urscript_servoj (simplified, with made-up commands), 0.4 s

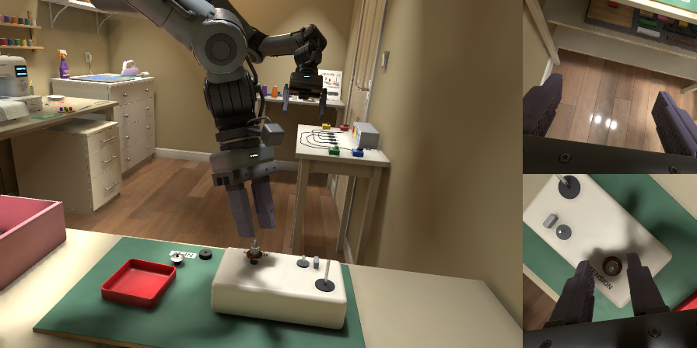R joints 26 80 -59 104 -45 -33 -42, 394 -519 932, 29 -22 -93, -61 -79 0, 36. L joints 42 32 -53 98 -66 -9 -135, 455 4 1034, 1 -69 -72, -100 -5 3, 94. Torso joints 651. Base. Camera 441 -1013 1190, -9 94 -33, 99 12 7
right: servoj([0.4501, 1.4049, -1.0341, 1.8165, -0.7815, -0.5709, -0.7390])
right: rq_move(158)
left: servoj([0.7323, 0.5583, -0.9191, 1.7111, -1.1605, -0.1522, -2.3510])
left: rq_move(0)
set_torso([0.651])
set_base([0.000, 0.000, 0.0000])

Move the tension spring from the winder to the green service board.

right: servoj([0.4354, 1.3847, -1.0450, 1.7900, -0.7471, -0.5750, -0.7628])
